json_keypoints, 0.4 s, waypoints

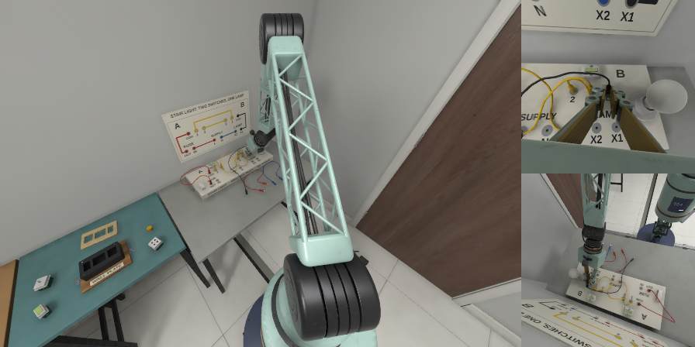R 873 -443 870, 63 -9 -77, -14 -99 -1, 11. Base. Camera 42 157 1631, 55 -47 -69, -65 -76 0
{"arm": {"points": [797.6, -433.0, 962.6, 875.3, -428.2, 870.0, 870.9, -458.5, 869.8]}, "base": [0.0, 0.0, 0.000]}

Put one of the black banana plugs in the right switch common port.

{"arm": {"points": [798.4, -431.6, 944.9, 873.7, -431.4, 850.9, 870.7, -451.6, 850.7]}}
